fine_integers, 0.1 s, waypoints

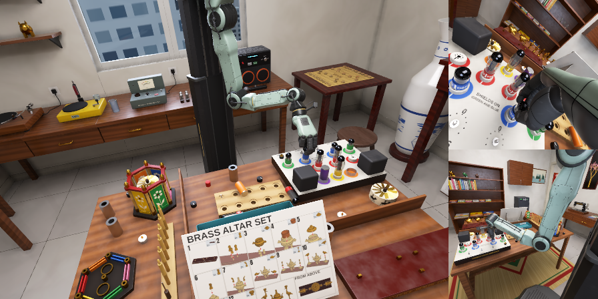R 575 97 126, 4 -6 -100, 89 -44 6, 17, tips 19 38 148, 31 74 150, 8 76 149, -13 51 67. Base. Camera 1174 -711 818, -71 42 -56, 57 82 -10
57485,9704,12578,26101,16177,124,1719,1926,3845,14797,3111,7355,14970,766,7594,14917,-1338,5139,6713,0,0,0

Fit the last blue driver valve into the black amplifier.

57407,9685,11095,26088,16159,148,218,2351,7326,13319,2825,5597,14277,712,5895,14144,-1334,5060,6778,29,0,-1
